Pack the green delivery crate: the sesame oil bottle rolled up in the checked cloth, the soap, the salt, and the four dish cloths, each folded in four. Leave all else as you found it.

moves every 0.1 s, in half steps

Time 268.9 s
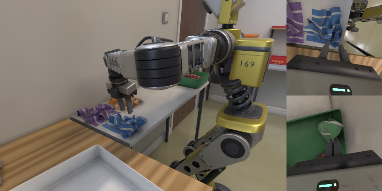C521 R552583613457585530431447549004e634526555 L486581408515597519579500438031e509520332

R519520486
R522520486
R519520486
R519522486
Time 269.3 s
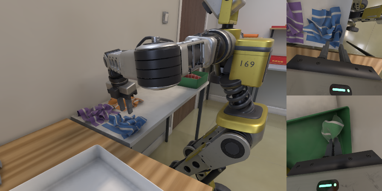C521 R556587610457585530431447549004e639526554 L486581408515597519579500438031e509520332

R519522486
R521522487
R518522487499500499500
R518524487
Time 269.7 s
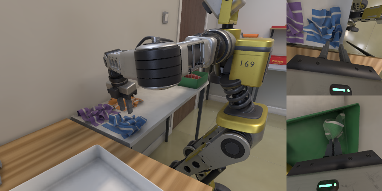C521 R560592607457585530430448549004e642526553 L486581408515597519579500438031e509520332

R518522487499500499500
R521522487499498499500
R521522487497498497500
R521522487497500497500
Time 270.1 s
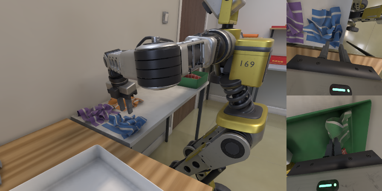C521 R564596605458586529430449550004e645526552 L486581408515597519579500438031e509520332

R519522486499500496500
R519520486499500496500
R516516488497500497500
R512512492497500497500
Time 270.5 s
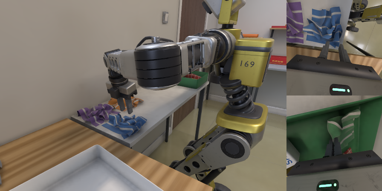C521 R568601601461588527428452551004e647526551 L486581408515597519579500438031e509520332

hold
R501502499
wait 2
R501500499500500500510
R501500499499500499513
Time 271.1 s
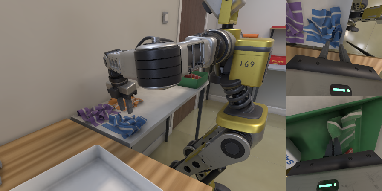C521 R569601601461588527428453551013e647526551 L486581408515597519579500438031e509520332

R504500496497500497500
R506500495498500494507
R510500494496500493500
R512500489495500491500
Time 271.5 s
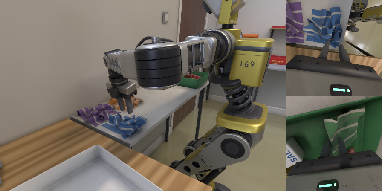C521 R570601600465590525426457552024e647526551 L486581408515597519579500438031e509520332

R518500487495500491500
R524500484492500491500
R525496483491500490500
R521488484491500487500
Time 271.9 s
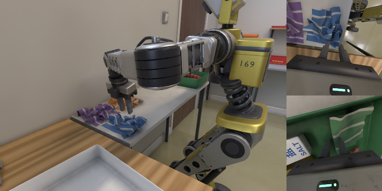C521 R575601597471594520423465554024e649525550 L486581408515597519579500438031e509520332

R516472488491500487500
R509458492492500488500
R499448501494500490500
R485442510495500491500
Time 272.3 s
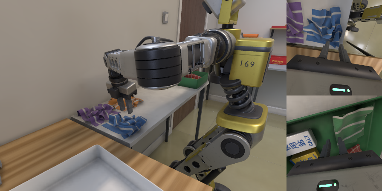C521 R577593595479597515421475556024e648524551 L486581408515597519579500438031e509520332

R478442514493500493500
R474442515495500494500
R472446517498500494500
R469450517498500494500e457490514
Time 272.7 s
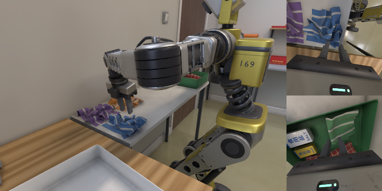C521 R572582598483598511420480556024e641523554 L486581408515597519579500438031e509520332

R472462514e462488512
R478474511499500499500
R490488506
hold
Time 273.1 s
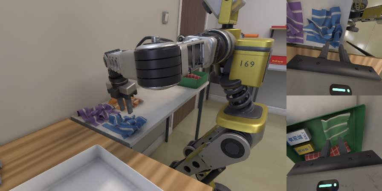C521 R567575601486599510419483557024e635521555 L486581408515597519579500438031e509520332

R499498501
hold
R499500496
R494496478497500500500 L497500500
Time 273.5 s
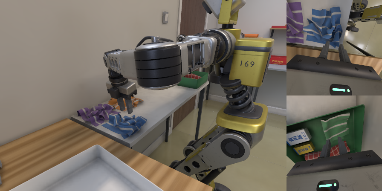C521 R567574601486598510419483557024e635521555 L486581408515597519579500438031e509520332

R487492458496500498500 L494500502501500499500
R476484431492502497500 L491500502
R470482409490502495500 L489500502503500497500
R466482399489500497500 L487500503503498497500
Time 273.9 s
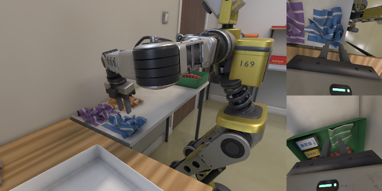C521 R563572590487599506420486558024e635521555 L484581408516597520579500438031e508520333

R466484399489500497500 L487500503503498497500
R465486400489502497500 L488500505
R463488402490502498500 L487500506501500499497
R462490403490500498500e468492507 L487500506501500499500
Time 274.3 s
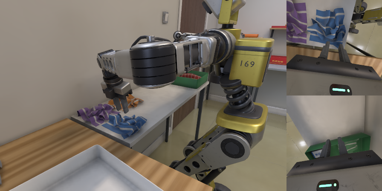C521 R555568566490599498420493560024e631521556 L481581409517596522579500439028e506520334

R460492404490500498500 L487500506503500497500
R457492404490500498500 L486500505
R457494404490500498500 L487500506501500499500
R456496405492500500500 L487500506501500499500
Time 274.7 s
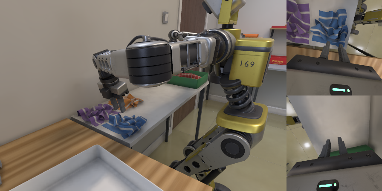C521 R546567545492599492420498560024e622520557 L478581410519595524579500439028e504520336

R454498407493500501500 L488500508
R452502407493500501500 L488500508501500499500
R450504405493500501500 L488500508
R449506404491500502500e426502489 L485502508501500499500
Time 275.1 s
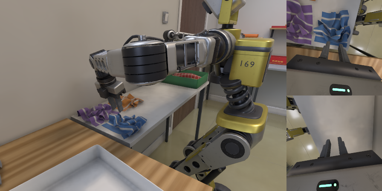C521 R536567525491599487420501560024e608521557 L476581412520595525579499439028e502520337

R448506402493500504500e424502484 L485504508
R445508402493502504500e423504480 L487504509501500499500
R445512402493502507500 L487504509
R443514403493500507500 L487506509501500499500
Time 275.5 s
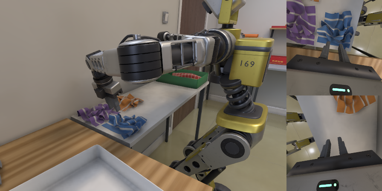C521 R525568506489598483421502561024e591522552 L473582414520595525579499439028e500519340

R445514405493500507500 L487506509
R444514408494502508500 L485506510
R446516409494502508500 L485506510
R447516413494500505500 L487506509503500500500
